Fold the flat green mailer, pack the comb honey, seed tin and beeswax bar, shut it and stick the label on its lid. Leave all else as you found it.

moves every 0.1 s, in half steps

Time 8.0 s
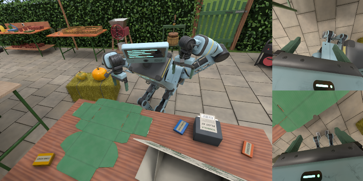C538 R458639436500600500424500566110e429612501 L567621433500600500423500564110e633597458

hold
R500496500 L500496500
R502488500e500498498 L502490502e502492496
R502478502e502490496 L502480502e507482493
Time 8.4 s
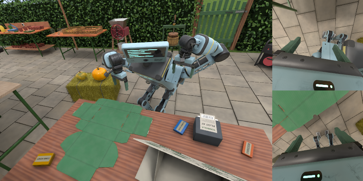C538 R458637436500600500424500565110e429612501 L567620434500600499423500564110e633596458

R502468502e504480498 L502470502e507468495
R500460500e508472501 L502462502e506458497
R500452500e512462501 L500454500e504452498
R500446500498500502500e514458501 L500446500e500450500
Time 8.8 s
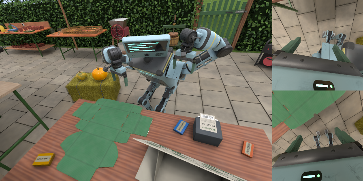C538 R459628436500600500424500566110e431605501 L567612434500600499423500564110e634588457

R502452500e512462503 L500452500498500502500e502454500
R502458500500500500500e510462503 L500458500e504456500
R500462500e510464503 L500462500500500500500e504456500
R498460500e510462503 L500460500e502454500
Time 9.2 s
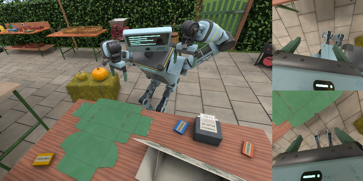C538 R459617436500600499424500565110e434597501 L567601434500600499423501564110e634578457

R498458500e510460503 L500458500e502454500
R500462500e510462503 L500462500e502456500
R500460500e510462503 L498460500e500456500
R500462498e510462503 L498462500e500458500
